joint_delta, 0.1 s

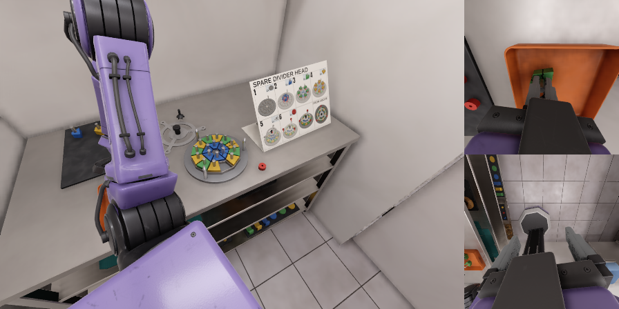R joints 151 45 66 107 -3 -123 99, 388 -171 385, 0 0 -100, 0 -100 0, 94. L joints 158 30 -82 128 53 -30 -138, 88 567 48, 0 1 -100, -36 -93 -1, 12. Torso joints 735. Base. Head 52 48. Camera 99 62 629, 41 53 -74, 79 -62 0

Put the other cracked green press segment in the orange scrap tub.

L501504502499500504498512 B500500500
